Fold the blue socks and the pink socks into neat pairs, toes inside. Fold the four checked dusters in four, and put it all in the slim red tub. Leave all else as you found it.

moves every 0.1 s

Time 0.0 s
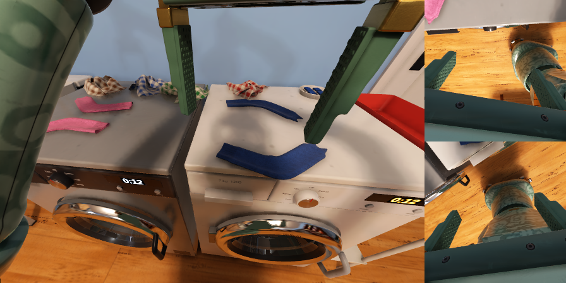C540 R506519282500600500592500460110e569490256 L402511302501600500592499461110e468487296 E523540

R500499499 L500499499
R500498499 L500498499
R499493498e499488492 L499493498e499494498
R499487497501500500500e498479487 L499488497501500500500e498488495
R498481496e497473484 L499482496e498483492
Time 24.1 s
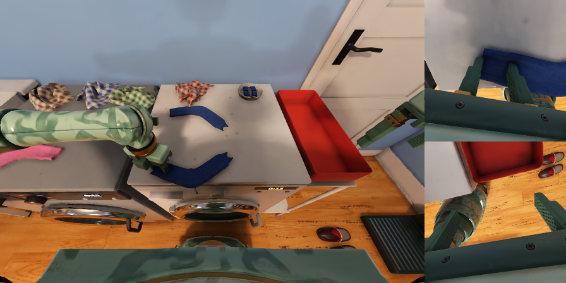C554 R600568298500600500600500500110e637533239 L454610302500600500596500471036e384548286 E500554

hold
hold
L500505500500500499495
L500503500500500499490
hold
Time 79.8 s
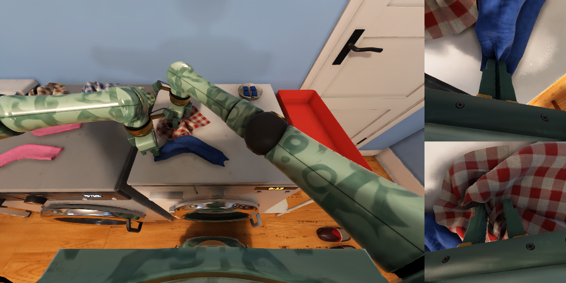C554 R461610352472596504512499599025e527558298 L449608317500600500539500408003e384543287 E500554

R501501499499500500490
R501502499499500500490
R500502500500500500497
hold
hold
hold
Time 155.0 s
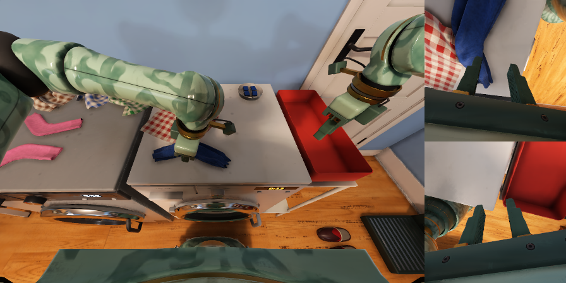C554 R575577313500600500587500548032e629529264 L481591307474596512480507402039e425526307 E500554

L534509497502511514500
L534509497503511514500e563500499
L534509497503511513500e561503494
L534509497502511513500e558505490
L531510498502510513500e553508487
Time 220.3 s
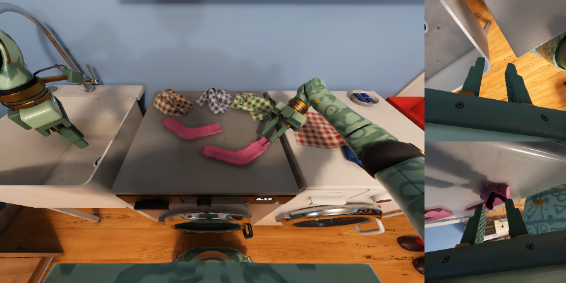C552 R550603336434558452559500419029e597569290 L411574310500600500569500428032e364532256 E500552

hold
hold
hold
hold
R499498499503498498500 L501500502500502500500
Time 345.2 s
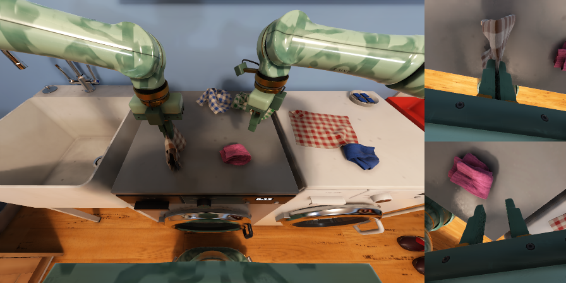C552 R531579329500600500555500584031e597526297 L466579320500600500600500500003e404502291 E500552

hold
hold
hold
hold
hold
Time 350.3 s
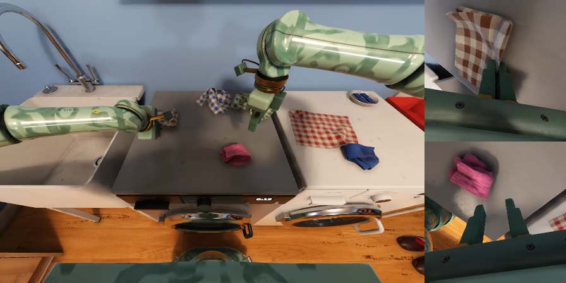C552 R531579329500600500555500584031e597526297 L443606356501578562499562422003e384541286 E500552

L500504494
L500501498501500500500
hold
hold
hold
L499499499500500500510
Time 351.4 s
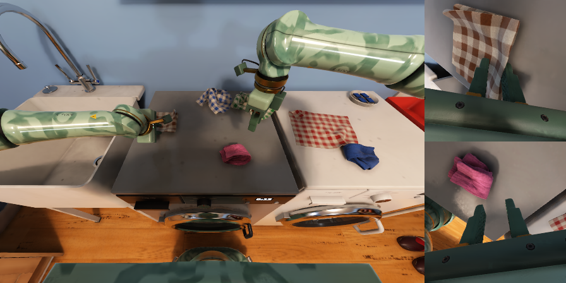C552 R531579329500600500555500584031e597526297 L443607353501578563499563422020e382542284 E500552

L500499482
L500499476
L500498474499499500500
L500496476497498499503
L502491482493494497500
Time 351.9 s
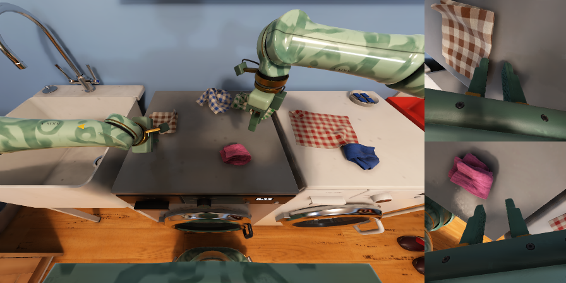C551 R531578329500600500555500584031e597526297 L443606342501578562500562422021e379541281 E500552

L504485488490491496500
L505482490488490495500
L505482490487490495505
L504482490487489494500
L504483491488489494500
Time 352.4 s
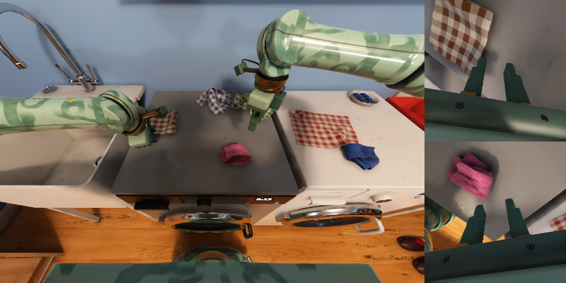C552 R531579329500600500555500584031e597526297 L445597335499590544521543412028e380533283 E500552

L504485491490491496500
L504487492491493496500
L502490494493494497500
L501493497495496498503
hold
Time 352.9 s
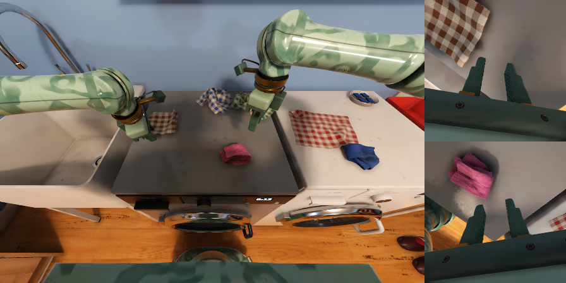C552 R531579329500600500555500584031e597526297 L446591332500595530535528411031e382528284 E500552

hold
L500499499
hold
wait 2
R496503509501502501500
R491507519503504503500
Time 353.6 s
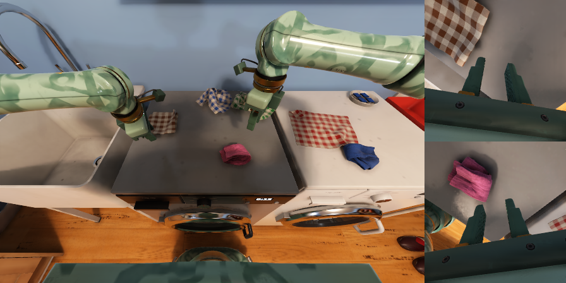C551 R531579330499600501556500583031e596527298 L446591332500595530535528411031e382528284 E500552

R486511530504506505500
R484513537506508506500
R482514540507509506500
R481514540507508506500
R481514541507508507500
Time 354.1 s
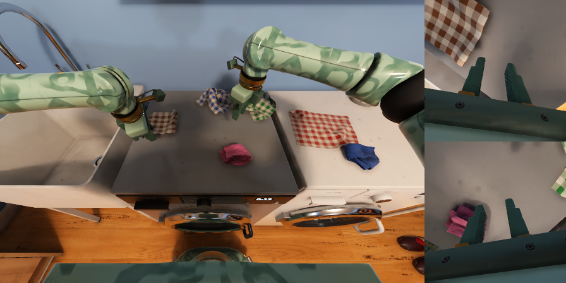C552 R521587351490599512567498574031e588535302 L446591332500595530535528411031e382528284 E500552

R481515541507509507500
R482515541507509507500
R481514541507508507500
R481514541507508507500
R482514540507508507500
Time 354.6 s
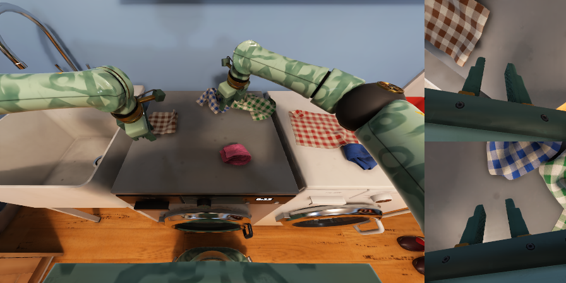C552 R511595372481595524578500563031e574543306 L446591332500595530535528411031e382528284 E500552

R484513536507508506500
R486511531506507505500
R490507523505505503500
R493504515504503502500
R497502507
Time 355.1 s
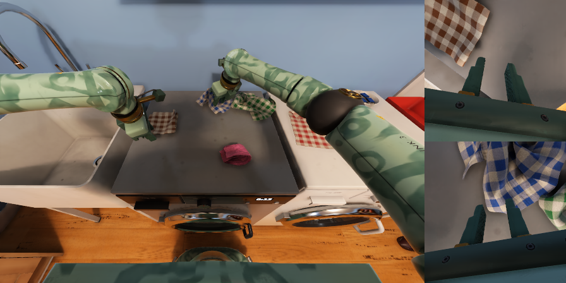C552 R506600385478592533583500556031e560547307 L446591332500596530535528411031e382528284 E500552

R500500502501501501500
R500499500
hold
R500501500500500500497
R499506501500501500500
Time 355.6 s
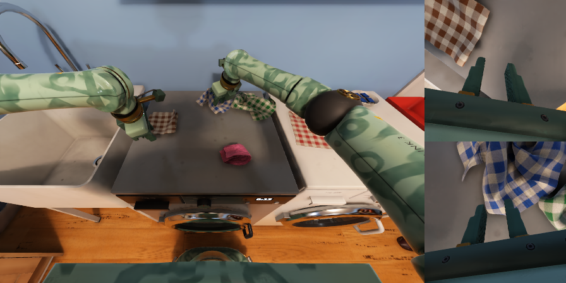C552 R506600385477591534583500555028e560548307 L446591332500596530535528411031e382528284 E500552

R498512503500503500497
R496518506500505500500
R496522507500506500500
R497518504500504500500
R499510501
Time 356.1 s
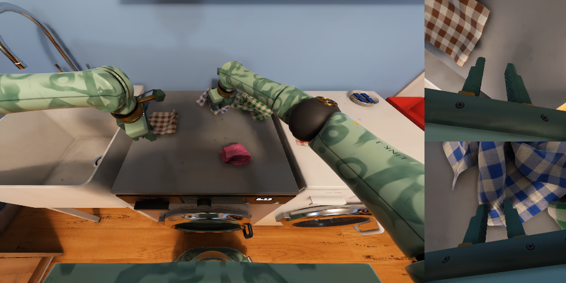C552 R504609388480591535587500549025e552551306 L446591332500596530535528411031e382528284 E500552

R500505500
R500504499
R500503499
R501502500
hold
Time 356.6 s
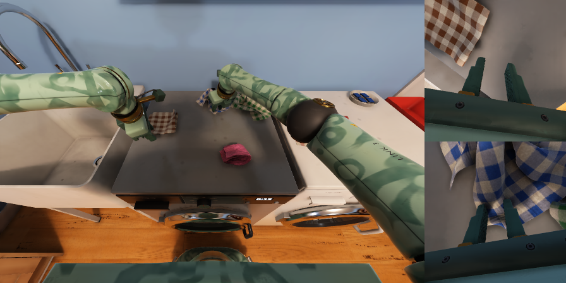C551 R504611388480591535587500549025e551552306 L446591332500595530535528411031e382528284 E500552

hold
hold
R500502499500501500492
hold
hold
hold
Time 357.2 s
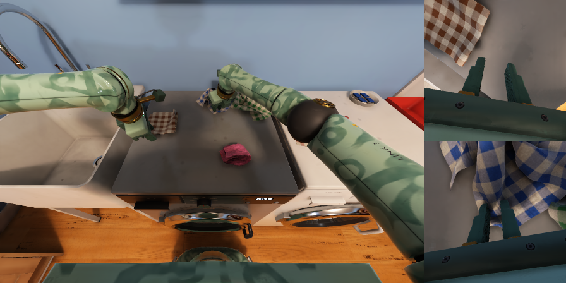C551 R504611388480591536588500548017e551552306 L446591332500596530535528411031e382528284 E500552

R501502500500500500494
hold
hold
R500503499
R500503499499500500496
hold
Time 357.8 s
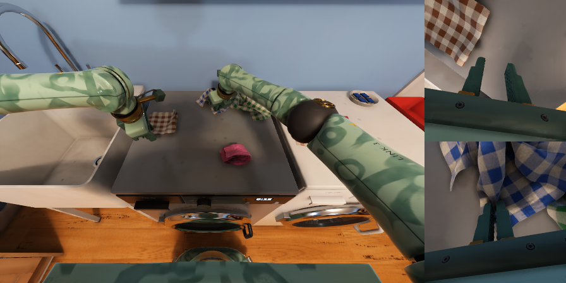C551 R504611388480591536588500548006e551552306 L446591332500595530535528411031e382528284 E500552

hold
hold
R501503500500500500495
hold
hold
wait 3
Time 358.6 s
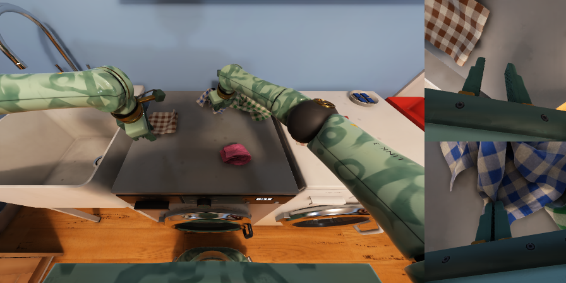C551 R504611388480591536587500548002e551552306 L446591332500595530535528411031e382528284 E500552

R499498494
R498491488
R497484481500499500500
R497482475500498500500
R497487469499495499500
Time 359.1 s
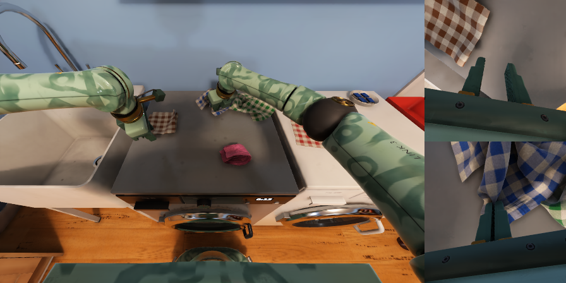C552 R503606381480591536587500549002e562551307 L446591332501596530535528411031e382528284 E500552

R496494467499493499500e525496499
R496497466499493500500
R496498466499493500500
R496498465499492499500
R495499466498492499500
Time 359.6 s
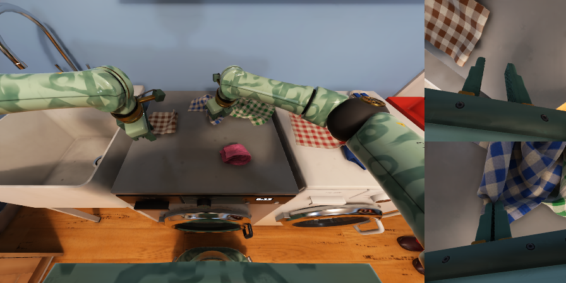C552 R501604364476591533580500560002e574550305 L446591332501596530535528411031e382528284 E500552

R496499470498493500500
R497499474499494500500
R498499481500495500500
R499499487
hold
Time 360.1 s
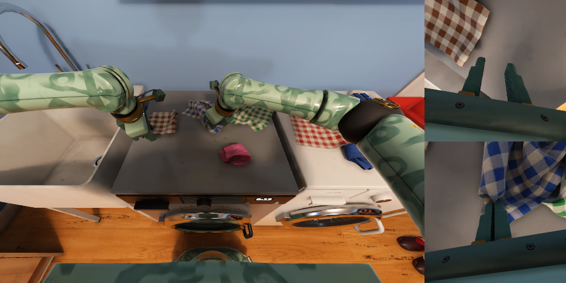C552 R499604352473592529574500567002e579551304 L446591332500596530535528411031e382528284 E500552

R499499498499499499500
hold
hold
hold
hold
R500504499
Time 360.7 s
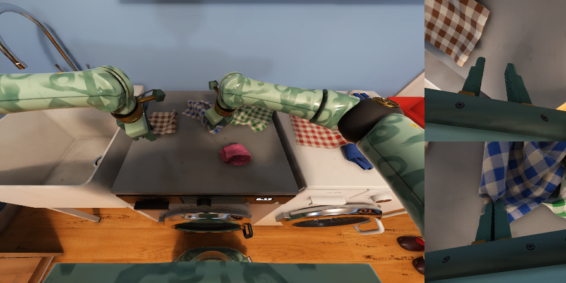C552 R499604351474592528574500567002e578550304 L446591332500596530535528411031e382528284 E500552

R500509499501500500510
R500511500501500500507
R500509500500500501509
R500505499
R501502499500500500500
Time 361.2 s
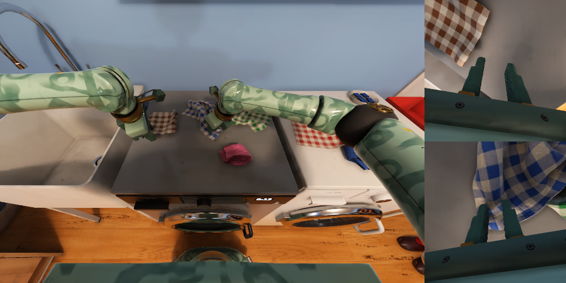C552 R499608351473592529574501567021e579553304 L446591332500596530535528411031e382528284 E500552

hold
R500498499500500500509
R502493498
R505486495
R509475491
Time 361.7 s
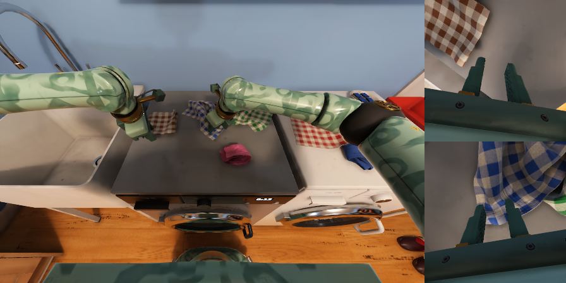C552 R500604350473592529574500567030e580552303 L446591332500596530535528411031e382528284 E500552

R513466488 L502500499
R521468488500501499500 L509499497499500500500
R529475489499502499500 L516498496497501500500
R537483492498503499500 L524497495496501500500
R541487493498503498500 L528497494496501500500
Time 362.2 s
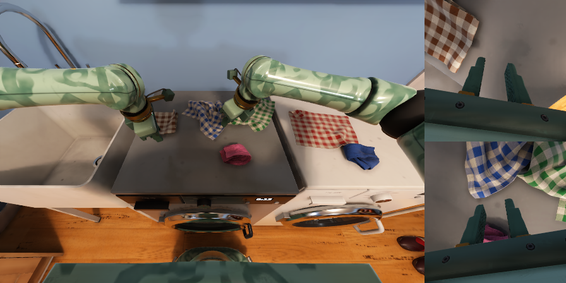C552 R515591345475593528576500565030e593543300 L454590330501597525534524409031e386527288 E500552

R542488494498504498500 L530497494496501501500
R542489494497504499500 L530497494495502501500
R542489494497504499500 L530497494495502500500
R542489494498504498500 L530496494495502500500
R542489493498504498500 L530496493496501500500
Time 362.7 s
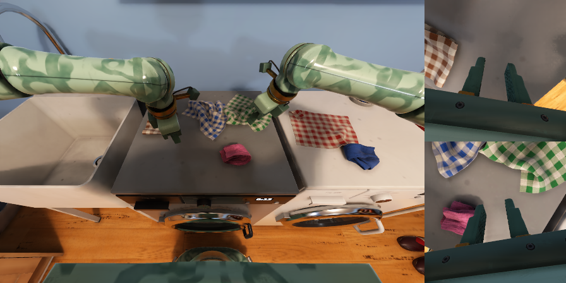C552 R537585342480594527581501559030e608538290 L470589328500599517531516406031e400523297 E500552

R542489493498504498500 L529496493496501500500
R542489494498504498500 L530497493495502500500
R542489494498504498500 L530497494495502500500
R542489494498504498500 L530497494495502500500
R542489494498504499500 L529496494496502499500
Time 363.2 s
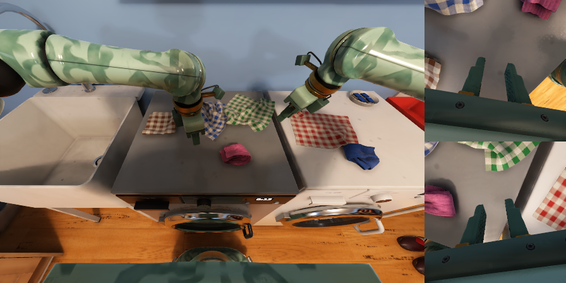C552 R559579339484596525585500553030e620535278 L485588325500600508528508404031e415521303 E500552

R542489494498504499500 L529496493496501499500
R541489494498503498500 L529497493495501500500
R536490495498503498500 L526497495496502500500
R530492496498503499500 L522498496497501500500
R522494496499502499500 L516498496498501500500
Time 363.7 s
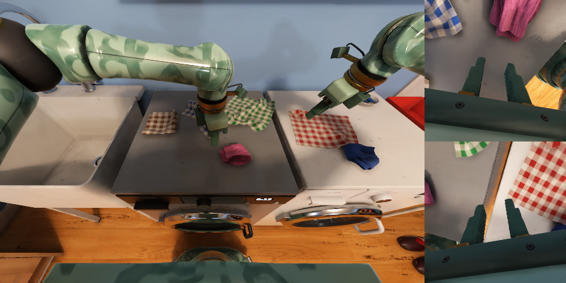C552 R577575336487597522588501548030e628534267 L498586322500600502526502404031e428520306 E500552

R514495497499501499500 L510499497
R507497498 L505499499499500500500
hold
R500500500
hold
L501500499
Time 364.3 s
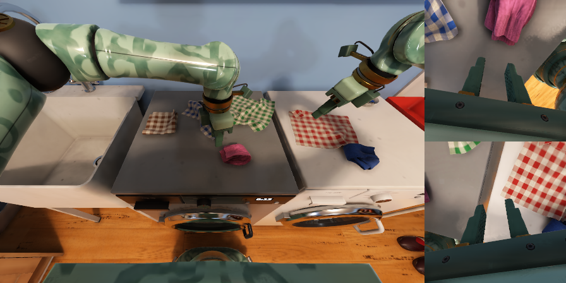C552 R581574336488597522588500547030e629533265 L501586322500600500526500403031e432520306 E500552

L509502499500502499500
L518504499500505499500
L529506499500508500500
L537508499501509500497
L541509499501509500500
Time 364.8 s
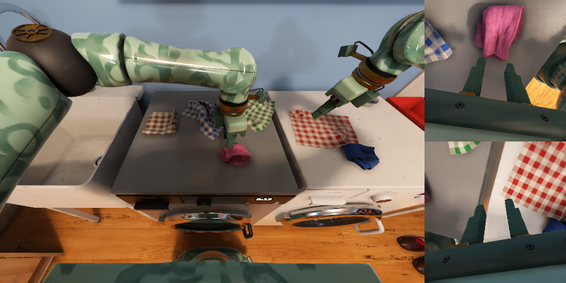C552 R581574336488597522588500547030e629533265 L513589321500600500516500401028e443524307 E500552

L541509499501510500500
L541509499500510499500
L540510499500509499500
L536517499501507499500
L530525499
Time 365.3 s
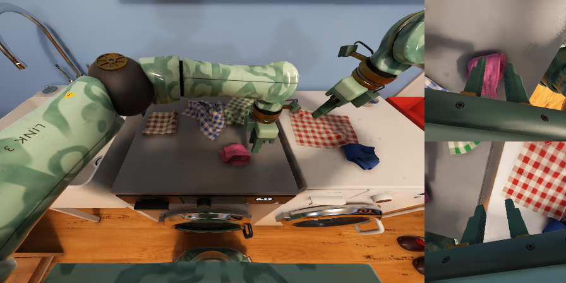C552 R581574336488597522588500547030e629533265 L533595321500600499500499400028e464532303 E500552

L519528499
L510528499
L503521500
L501515500
L500508500
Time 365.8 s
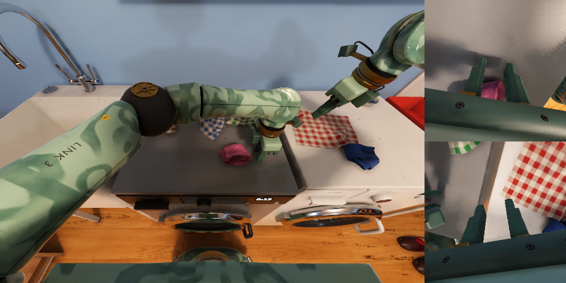C552 R581574336488597522588500547030e629533265 L539607321500600500500500400028e471541301 E500552

hold
hold
hold
L493499499
L485499499
L476500499e476493510
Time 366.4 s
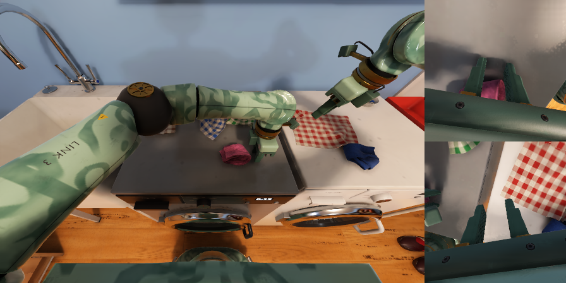C552 R581574336488597522588500547030e628533265 L536608321500600500500500400028e467541302 E500552

L471500498
L470499498
L470499498500501500497
L470499496500500501500
L469500495499498501500
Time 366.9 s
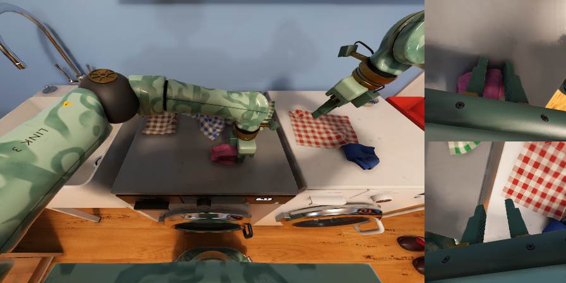C552 R581574336488597522588500547030e629533265 L522608320501600501499501400025e451538307 E500552

L470500494
L470500494500498500500
L471499493500497500500
L471499493500497501500
L471500493499497501500
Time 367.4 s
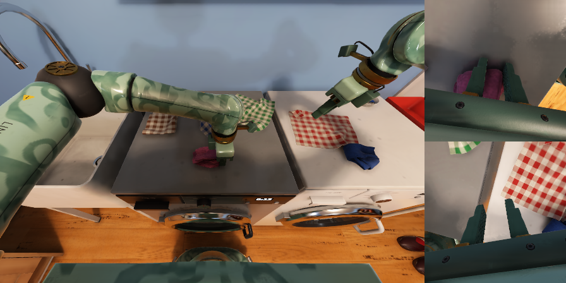C552 R581574336488597522588500547030e629533265 L506608317501600501504501400025e435535308 E500552

L470500493
L470499494500498500500
L470499494500497500500
L470500493
L470500493500498501500
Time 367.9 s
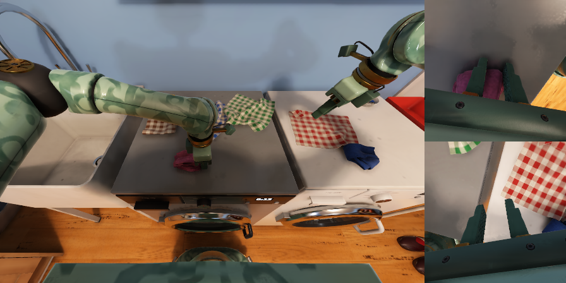C552 R581574336488597522588500547030e629533265 L489608313501600500508500400025e420534306 E500552

L470500494500497501500
L471499494500497500500
L471500493500497500500
L471500493
L471500494499501501500
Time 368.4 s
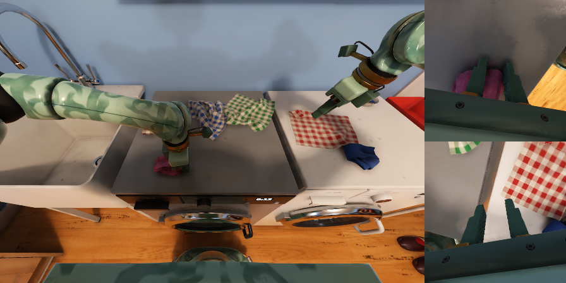C552 R581574336488597522588500547030e629533265 L474609310501600501513500401025e405533300 E500552

L470499496500504501500
L470499497500506500500
L471500497500507500500
L474500497500506500500
L479500498500505501500
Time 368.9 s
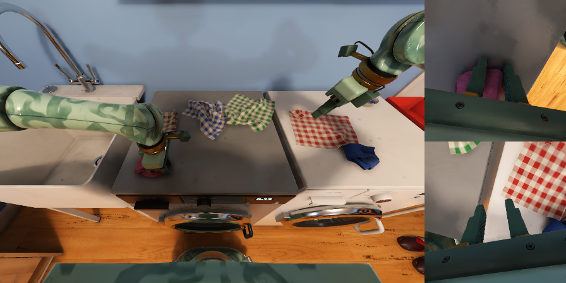C552 R581573336488597522588500547030e629533265 L460608308501600500504500400025e391534292 E500552

L484500499500504501500
L489500499500503500500
hold
L498499499
hold
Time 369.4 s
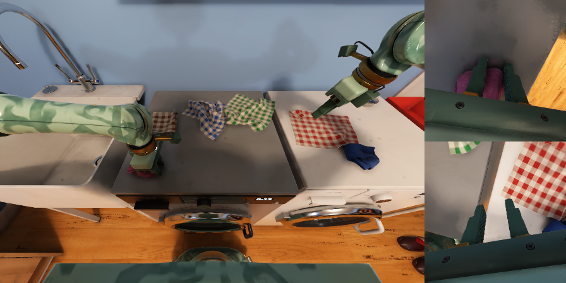C552 R581574336488597522588500547030e629533265 L453608308500600500499500400025e386534288 E500552

hold
L504499502
R498500500 L508498504
R490502501 L509494506
R478505502 L506489507
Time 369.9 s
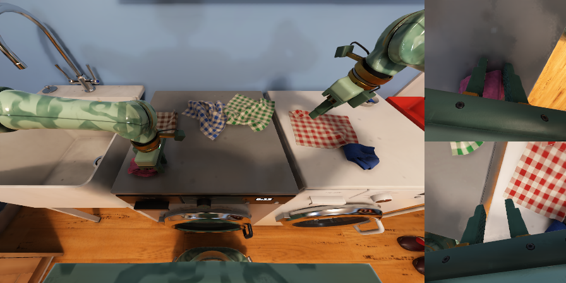C552 R578574336488597522588500547030e628533266 L456607310500600500499500400025e388533290 E500552

R465508504 L501484508
R457510505e483496526 L497481509
R453511506e480498529 L496480509
R453511506e477500530 L496480508
R453512505 L495480509
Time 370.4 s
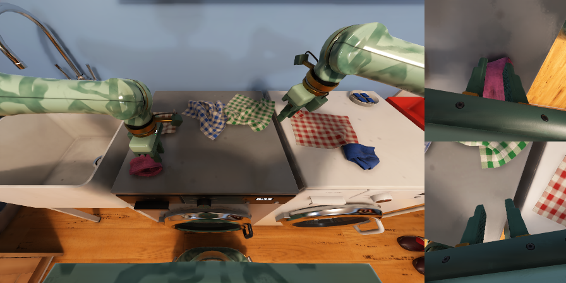C552 R555580339488597522588500547030e619533280 L455597314500600500499500400025e388528290 E500552

R453511505 L495480509
R454513505500498500500 L495482508500502500500
R455515506499495500500 L494485509500505500503
R456517506499492499500 L493488510500507500500
R458519506499490499500 L493489510500509500500
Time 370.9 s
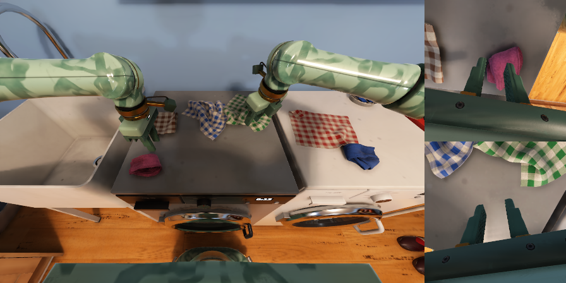C552 R531588343488597519584500555030e602535295 L452589319500600500491500400028e387524288 E500552

R458519506499490499500 L493489510500510500500
R458520506499490499500 L493489510500510500500
R457520506499489499500 L492490510501509500500
R458520506499489500500 L492490510501509500500
R463517505499490500500 L493491508500508500500
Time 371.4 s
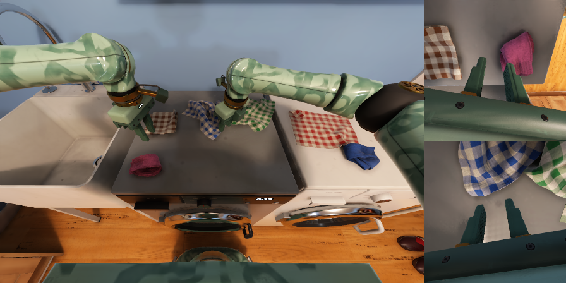C552 R509599346487598514572500569030e582542304 L448583325500600500474500404028e386523287 E500552

R469514504499492499500 L495492507500507500500
R478510503500494499500 L497494505500506500500
R485507502500496500500 L498496503
R493503501 L499498501500502500500
hold
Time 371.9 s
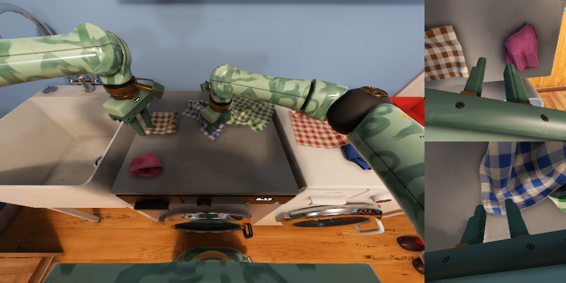C552 R500604347487598511566500575030e571546306 L446581327501600500466500406028e386523287 E500552

hold
R501505500
R501510500
R501514500
R501514501
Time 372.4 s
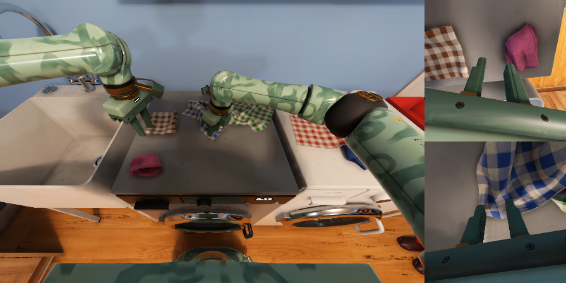C552 R500607347486598512566500575030e571548306 L446581327501600500466500406028e386523287 E500552

R501511500 L500499499
R500506500
R500503500
R500503499
R500502499
